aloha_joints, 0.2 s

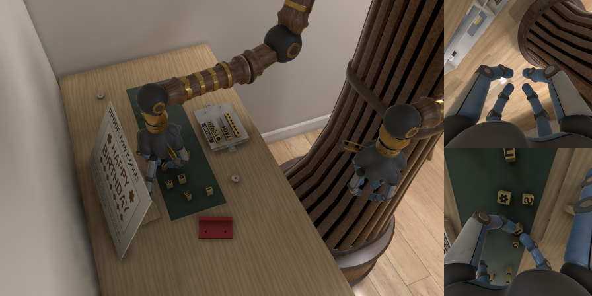R joints -31 21 25 76 -9 -94 45, 671 -102 842, 0 0 -100, 78 -63 0, 18, tips 0 -19 163, 146 0 158, 0 19 163, -144 0 160. L joints -5 -50 1 137 1 -87 94, 177 241 874, 0 0 -100, -1 -100 0, 34, tips 0 27 179, 27 0 179, 0 -27 178, -27 0 179. Torso joints 558. Base. Camera 826 638 1844, -27 -57 -78, -91 42 0
[-0.087, -0.874, 0.023, 2.399, 0.019, -1.522, 1.633, 0.17, 0.000, 0.027, 0.179, 0.027, 0.000, 0.179, 0.000, -0.027, 0.178, -0.027, 0.000, 0.179, -0.537, 0.368, 0.439, 1.319, -0.152, -1.648, 0.788, 0.09, 0.000, -0.019, 0.163, 0.146, 0.000, 0.158, 0.000, 0.019, 0.163, -0.144, 0.000, 0.160, 0.558, 0.000, 0.000, 0.000]

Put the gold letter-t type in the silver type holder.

[-0.087, -0.873, 0.023, 2.398, 0.019, -1.522, 1.633, 0.18, 0.000, 0.027, 0.179, 0.027, 0.000, 0.179, 0.000, -0.027, 0.179, -0.027, 0.000, 0.179, -0.537, 0.368, 0.439, 1.319, -0.152, -1.648, 0.788, 0.05, 0.000, -0.014, 0.163, 0.146, 0.000, 0.158, 0.000, 0.013, 0.163, -0.146, 0.000, 0.157, 0.558, 0.000, 0.000, 0.000]
